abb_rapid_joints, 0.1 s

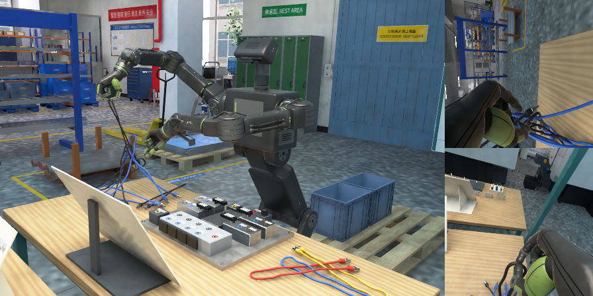R joints -22 127 31 92 109 -53 53, 540 -352 408, 12 32 -94, 93 -38 -1, 0, tips 18 36 106, 19 52 108, 6 45 63, -10 43 56, -22 41 51. L joints 85 -10 -94 84 62 -36 -28, 397 -301 184, 59 -34 -74, 50 86 1, 14, tips 15 -26 124, 15 -67 125, 6 -44 74, -10 -40 66, -21 -39 59. Torso joints 453. Base. Camera 1358 1113 612, -69 -69 -23, -71 70 3
T_ROB_R: MoveAbsJ [-22.1,126.8,30.8,92.3,109.5,-53.1,53.2], vmax, fine, tool0;
T_ROB_R: g_MoveTo 0.0;
T_ROB_R: Set_thumb [17.7,36.2,106.2];
T_ROB_R: Set_index [19.0,52.4,108.4];
T_ROB_R: Set_middle [6.5,44.7,62.7];
T_ROB_R: Set_ring [-10.0,43.3,55.9];
T_ROB_R: Set_little [-21.7,41.5,51.1];
T_ROB_L: MoveAbsJ [84.6,-10.0,-94.3,84.5,61.6,-35.9,-27.9], vmax, fine, tool0;
T_ROB_L: g_MoveTo 14.0;
T_ROB_L: Set_thumb [14.8,-26.2,124.2];
T_ROB_L: Set_index [15.5,-66.9,125.5];
T_ROB_L: Set_middle [6.2,-43.5,74.1];
T_ROB_L: Set_ring [-9.6,-40.2,65.6];
T_ROB_L: Set_little [-21.5,-39.1,59.3];
Set_torso [452.8];
Set_base [0.0,0.0,0.0];

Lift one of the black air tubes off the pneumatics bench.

T_ROB_R: Set_thumb [18.1,42.6,102.9];
T_ROB_R: Set_index [20.5,45.7,104.0];
T_ROB_R: Set_middle [6.5,44.4,63.3];
T_ROB_R: Set_ring [-10.0,42.9,55.7];
T_ROB_R: Set_little [-21.4,41.4,51.2];
T_ROB_L: MoveAbsJ [80.5,-9.9,-92.7,82.0,61.2,-36.2,-32.7], vmax, fine, tool0;
T_ROB_L: g_MoveTo 13.6;
T_ROB_L: Set_thumb [14.8,-26.3,124.2];
T_ROB_L: Set_index [15.3,-67.3,125.5];
T_ROB_L: Set_ring [-9.7,-40.2,65.6];
T_ROB_L: Set_little [-21.1,-39.1,58.7];
Set_base [0.1,-0.1,0.0];
